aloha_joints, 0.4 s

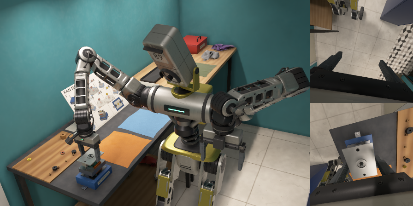R joints -14 132 -6 128 -66 50 33, 316 -343 130, 0 0 -100, -1 -100 0, 78. L joints -16 134 36 107 134 -89 37, 364 270 335, 0 0 -100, 0 100 0, 110. Torso joints 428. Base. Camera 1119 473 970, -76 -44 -47, -46 88 -7
[-0.275, 2.332, 0.625, 1.863, 2.332, -1.558, 0.638, 1.00, -0.236, 2.298, -0.110, 2.237, -1.148, 0.870, 0.568, 0.71, 0.428, 0.000, 0.000, 0.000]

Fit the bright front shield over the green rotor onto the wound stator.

[-0.274, 2.332, 0.625, 1.864, 2.332, -1.558, 0.638, 1.00, -0.285, 2.295, -0.110, 2.238, -1.188, 0.831, 0.594, 0.64, 0.428, 0.000, 0.000, 0.000]
